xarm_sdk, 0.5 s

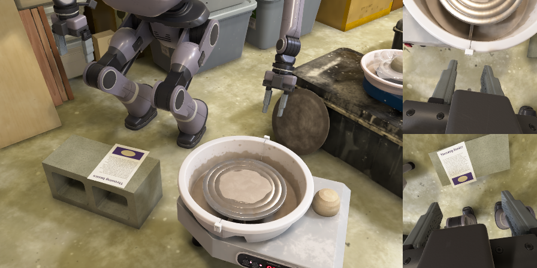R 468 45 646, 0 0 -100, 0 -100 0, 94. L 218 605 465, 47 2 -88, 5 -100 0, 39. Camera 1287 916 1216, -70 -37 -61, -47 88 0
right.set_servo_cartesian([467.8, 45.4, 646.3, -180.0, 0.0, 0.0])
right.set_gripper_position(850)
left.set_servo_cartesian([217.6, 605.3, 464.6, -180.0, -28.0, 3.0])
left.set_gripper_position(354)

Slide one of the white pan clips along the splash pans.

left.set_servo_cartesian([224.6, 607.5, 445.3, -180.0, -28.1, 2.9])
